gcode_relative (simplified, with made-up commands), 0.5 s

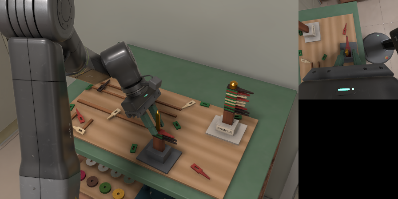R 471 -80 958, -12 -46 -88, -97 25 0, 25. Base. Camera -165 -300 1655, 70 26 -66, 31 -95 -4

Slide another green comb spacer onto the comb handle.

G91 G1 X7.3 Y23.8 Z36.9 A0.0 B0.0 C0.0 S24.7
